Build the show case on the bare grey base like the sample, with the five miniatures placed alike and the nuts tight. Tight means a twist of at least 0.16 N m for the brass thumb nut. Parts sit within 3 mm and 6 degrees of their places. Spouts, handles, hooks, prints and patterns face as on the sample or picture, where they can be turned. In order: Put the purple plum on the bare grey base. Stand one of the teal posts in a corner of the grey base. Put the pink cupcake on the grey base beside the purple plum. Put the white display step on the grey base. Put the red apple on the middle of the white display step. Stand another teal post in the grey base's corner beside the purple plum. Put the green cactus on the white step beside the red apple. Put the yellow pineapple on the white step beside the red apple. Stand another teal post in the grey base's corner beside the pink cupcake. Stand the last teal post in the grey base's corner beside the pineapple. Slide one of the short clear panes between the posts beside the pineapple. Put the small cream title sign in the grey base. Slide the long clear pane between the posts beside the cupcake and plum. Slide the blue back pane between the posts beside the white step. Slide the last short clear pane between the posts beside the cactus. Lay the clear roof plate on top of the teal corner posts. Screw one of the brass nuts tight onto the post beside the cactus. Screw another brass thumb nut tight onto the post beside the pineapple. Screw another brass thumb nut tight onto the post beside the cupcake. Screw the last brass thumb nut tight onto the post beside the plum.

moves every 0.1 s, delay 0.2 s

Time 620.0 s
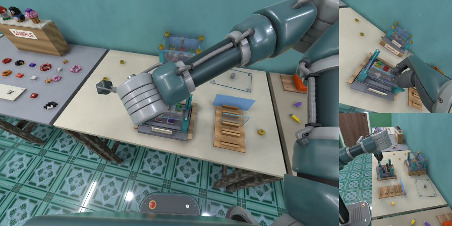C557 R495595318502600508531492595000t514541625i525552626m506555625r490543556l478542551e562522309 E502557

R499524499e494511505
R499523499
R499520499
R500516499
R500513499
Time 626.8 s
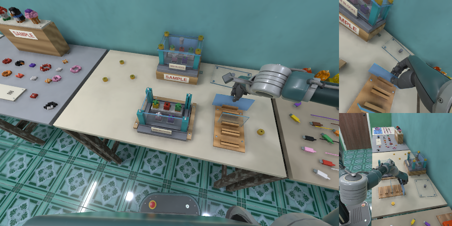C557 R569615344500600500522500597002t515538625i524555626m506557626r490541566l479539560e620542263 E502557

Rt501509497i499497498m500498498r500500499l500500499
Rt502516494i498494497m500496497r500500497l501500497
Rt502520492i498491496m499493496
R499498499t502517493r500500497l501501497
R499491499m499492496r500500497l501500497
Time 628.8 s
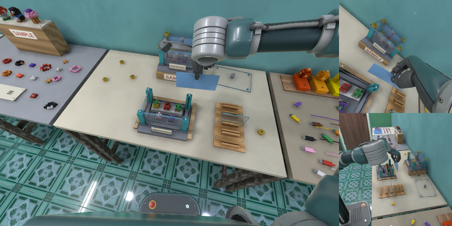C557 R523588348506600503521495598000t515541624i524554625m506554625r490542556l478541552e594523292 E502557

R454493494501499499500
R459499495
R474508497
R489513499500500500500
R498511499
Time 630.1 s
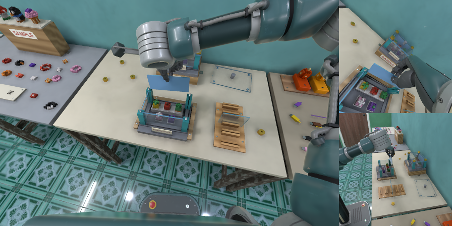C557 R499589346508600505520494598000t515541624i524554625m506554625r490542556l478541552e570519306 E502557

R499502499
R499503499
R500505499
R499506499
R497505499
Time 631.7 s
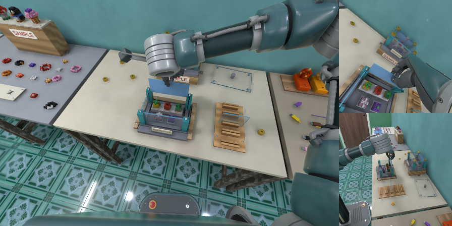C557 R500595345502600505523495597000t515541624i524553625m506554625r490543555l478542551e573523306 E502557

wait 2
R499507499
R499515500
R499521500
R499523499
R499523498
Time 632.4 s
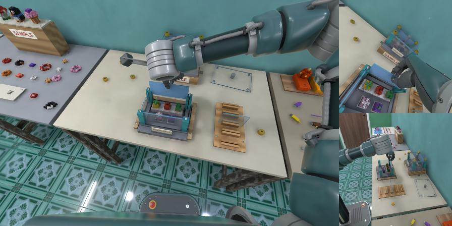C557 R500599346502600505523495597000t515541624i524553625m506554625r490543555l478542551e572525307 E502557

R499520499e497510504
R500516499e497507503
R499513499
R499507499
hold
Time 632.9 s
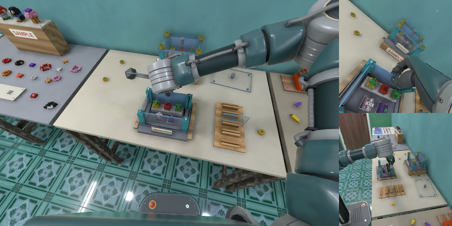C557 R500610345502600505523495597000t515541624i524553625m506554625r490543555l478542551e571531309 E502557

hold
Rt501512496i498493498m500494497
Rt500504499i499498499m500498499
Rt500499500i500501500m500501500
Rt500499500
Rt500499500i500502500m500502500
Rt500498500i500502500m500502500
Rt500495500i500505500m500505500r500499502l500499501
Rm500504500
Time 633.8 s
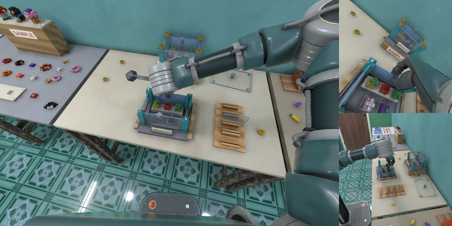C557 R500611345502600505523495597002t514539625i523555625m506556625r490543555l478542551e570532310 E502557

Rr500500505l501498505
Rt501498500r500499504l501499503
Ri500501500r500499507l501499506
hold
Rr500499504l500499504
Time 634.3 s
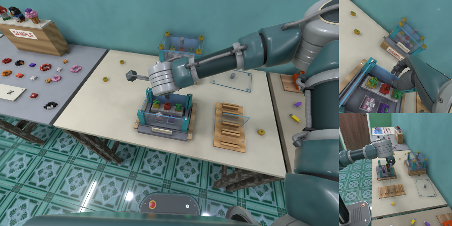C557 R500611345502600505523495597012t515534625i523560625m506561625r490542560l478540555e570532310 E502557

hold
hold
R499491499
R501481498l501500500
R510472495
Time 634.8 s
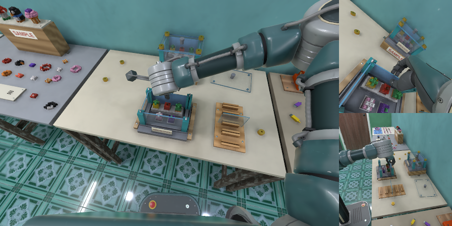C557 R500611345502600505523495597013t515533625i523561625m506561625r490540566l478539559e570532310 E502557

R521470491e527481483
R533480486e536487478
R542493482499500500500e543496474
R546499481e547501470
R546500481498500500500e547504466
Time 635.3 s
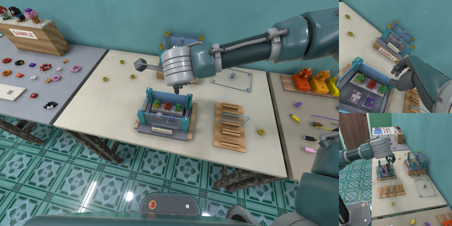C557 R511599341502600505523495597013t515533625i523561625m506561625r490540566l479539559e581525303 E502557

R545500481e545507462
R544500481499500500500e544511458
R545500481499500500500e543513452
R546500481e540516447
R545500481499500500500e537520442
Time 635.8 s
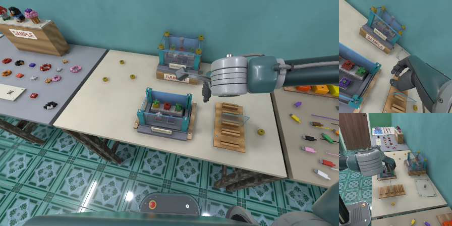C557 R536599331501600503523497597013t515533625i523561625m506561625r490540566l479539559e605528284 E502557

R544501482499500500500e532526440
R542505483499500500500
R538509484499500500500
R523515490
R508517496
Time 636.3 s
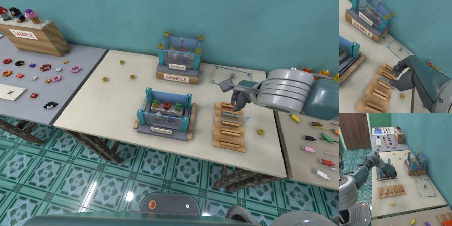C557 R561601322500600501522499597013t515533625i523561625m506561625r490540566l479539559e623540254 E502557

R500511500
hold
hold
hold
hold
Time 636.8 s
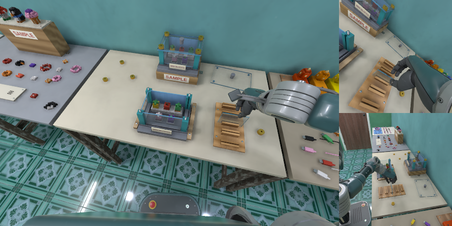C557 R565606320500600500522500598013t515533625i523561625m506561625r490540566l479539559e625546245 E502557

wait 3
R496508502
R495516505
R496520504e499505508
R498519501e500509504
R499512499
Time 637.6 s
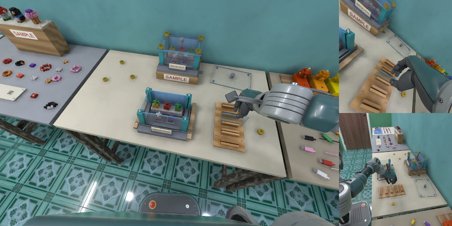C557 R564610322500600500522500598013t515533625i523561625m506561625r490540566l479539559e625545248 E502557

hold
hold
hold
hold
Rt500503500i500497500m500498500
Rt500505500i500495500m500495500
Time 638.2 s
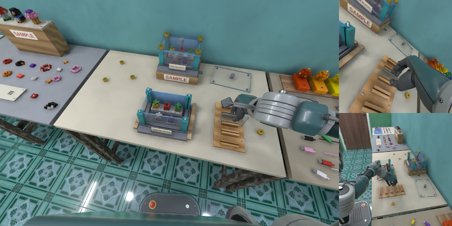C557 R564616322500600500522500598013t515533625i523561625m506561625r490540566l479539559e625548250 E502557

Rt500505500i500495500
Rt500505500i500494500m500495500
Rt500505500i500494500m500495500
Rt500505500m500495500
Rt500505498i499497499m500499499
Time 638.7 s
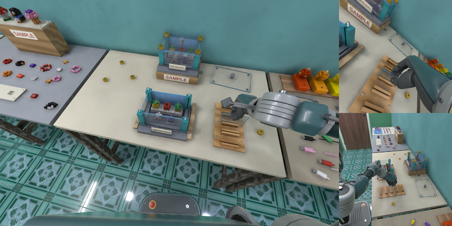C557 R564616322500600500522500598001t515539625i524555626m506555625r490540566l479539559e625548250 E502557

Rt501512495i499495497m500497497r500501498l500500498
Rt502518492i498492496m500494495r500500497
Rt502518493m500492496r500500497l501500497
Ri497491497r500500497
Rt501516494r500500497l501501497
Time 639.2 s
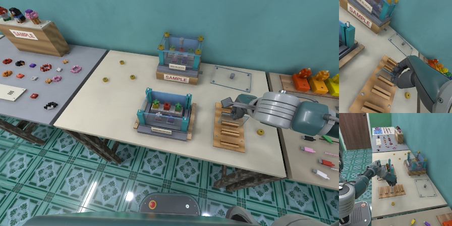C557 R564616322500600500522500598000t516541624i524553626m507554625r490540563l479539558e625548250 E502557

Ri498491496r500500497
Rr500500497l500500498
Rr500501497l500500498
R498498500
R498490500
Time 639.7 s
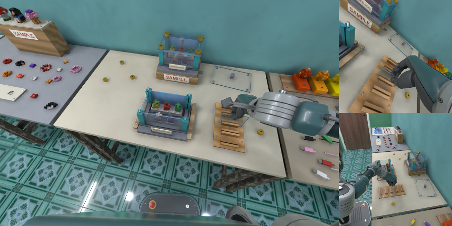C557 R564616322500600500522500598000t515540624i524553625m507553625r490540559l479540554e625548250 E502557

R499480499r499501498l500501499
R498469498500497500500
R495463499500493500500
R489469500501488500500t502517493i498492497r500502499l500501499
R482479501501484500500
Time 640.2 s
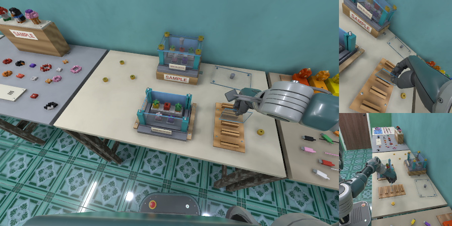C557 R563606322500600500519500598000t515540624i524553625m507554625r490542556l478541552e625547248 E502557

R479487502501482500500
R479490502502482500500
R480492501502482500500
R481493500502482500500
R482493501501482500500
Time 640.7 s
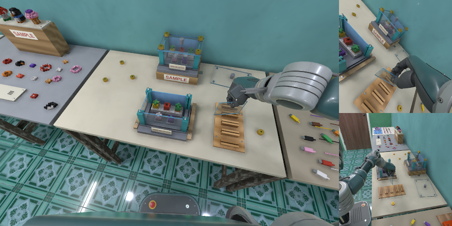C557 R554597323499600502489498599000t516541624i524554625m507554625r490543556l478542551e625545248 E502557

R482493501501483500500
R482494501502483500500e498493504
R483494500502482500500e498495504
R483493500502482500500e498496505
R483494500501482500500
